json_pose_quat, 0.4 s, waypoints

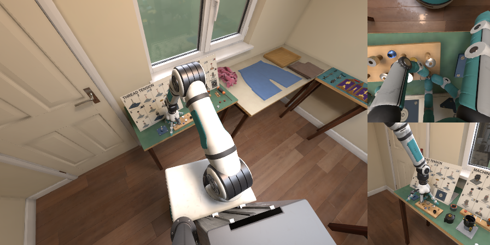R 590 109 24, 0 0 -100, 61 79 0, 11, tips 0 -13 133, 112 -37 130, 8 11 133, -8 11 133, -110 -35 132. Camera 11 171 906, 53 -14 -84, -24 -97 0
{"arm": {"position": [0.590, 0.109, 0.024], "rotation": [0.001, -0.322, -0.947, 0.001], "gripper": 0.011, "thumb": [0.000, -0.013, 0.133], "index": [0.112, -0.037, 0.130], "middle": [0.008, 0.011, 0.133], "ring": [-0.008, 0.011, 0.133], "little": [-0.110, -0.035, 0.132]}}

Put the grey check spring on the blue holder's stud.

{"arm": {"gripper": 0.000, "thumb": [0.000, -0.010, 0.131], "index": [0.112, -0.036, 0.130], "middle": [0.006, 0.008, 0.131], "ring": [-0.006, 0.008, 0.131], "little": [-0.112, -0.036, 0.130]}}
